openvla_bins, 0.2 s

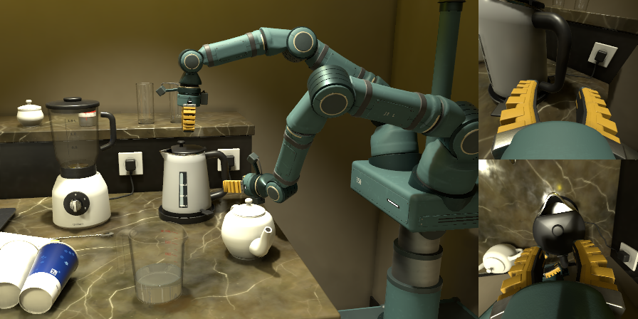R -158 -102 1398, -6 97 23, -18 -24 95, 44. L -7 74 1417, -64 -2 77, 76 -16 63, 55. Camera 533, 1 -97 -25

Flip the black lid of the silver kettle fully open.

127 130 128 128 128 128 125 127 127 130 128 128 128 158
